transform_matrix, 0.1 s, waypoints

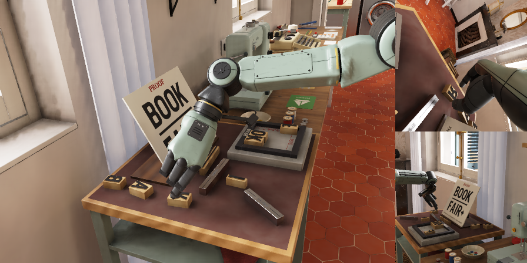R 782 39 54, 44 -7 -90, 15 99 0, 24, tips 20 26 149, 20 86 150, 8 52 90, -13 48 80. Base. Camera 628 632 484, 16 -88 -44, -99 -14 -6
matrix: -0.886 0.153 0.438 0.782 0.136 0.988 -0.070 0.039 -0.443 -0.003 -0.896 0.054; gripper: 0.024; thumb: 0.020 0.026 0.149; index: 0.020 0.086 0.150; middle: 0.008 0.052 0.090; ring: -0.013 0.048 0.080
base: 0.000 0.000 0.000

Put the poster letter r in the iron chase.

matrix: -0.885 0.162 0.436 0.782 0.145 0.987 -0.070 0.040 -0.442 0.001 -0.897 0.045; gripper: 0.023
